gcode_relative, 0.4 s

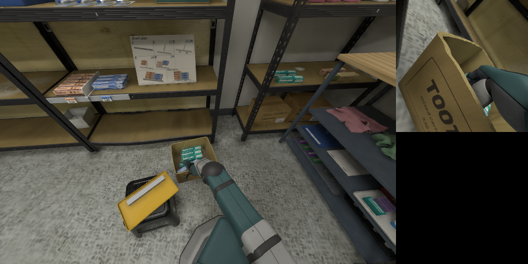R 364 574 116, 17 3 -99, 31 95 8, 41, tips 15 19 124, 21 75 125, 4 75 125. Base. Head 35 49. Camera 4 219 1129, 54 38 -75, 58 -81 0

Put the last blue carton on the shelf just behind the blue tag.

G91 G1 X1.9 Y-1.1 Z10.6 A0.0 B0.0 C0.0 S26.0
M100 (thumb) -0.1 1.4 -0.2
M100 (index) 0.0 -1.5 -1.1
M100 (middle) 0.2 -1.3 -0.3
